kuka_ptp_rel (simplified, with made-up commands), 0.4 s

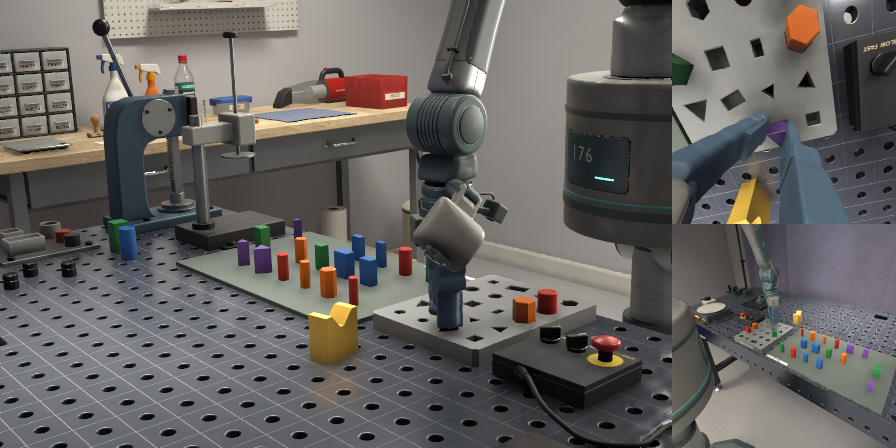R joints -20 65 91 2 24 35, 578 201 43, 1 2 -100, 30 95 2, 20. Torso joints 404. Base. Camera 1148 1090 425, -41 -88 -24, -90 43 -4

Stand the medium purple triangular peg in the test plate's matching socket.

PTP_REL {A1 -0.02, A2 -0.01, A3 0.04, A4 -0.11, A5 -0.11, A6 0.11}
GRIP(34.7)
